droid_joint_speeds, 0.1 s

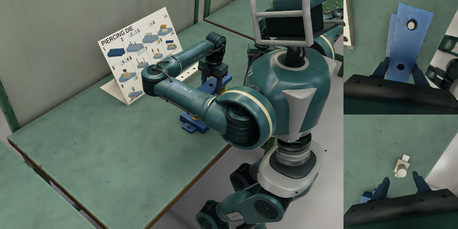R joints 73 94 -83 135 -96 82 -85, 288 -360 914, 0 0 -100, -81 -58 0, 62. L joints 89 5 -87 103 -90 93 8, 338 -63 962, 0 0 -100, -100 1 0, 58. Torso joints 384. Base. Camera -256 884 1834, 47 -56 -68, -76 -65 0

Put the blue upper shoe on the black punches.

[0.00, 0.00, 0.00, 0.00, 0.00, 0.00, 0.00, 0.43, -0.07, 0.02, -0.07, 0.02, -0.09, -0.06, 0.00, 0.56, -0.001, 0.000, 0.000, 0.00]
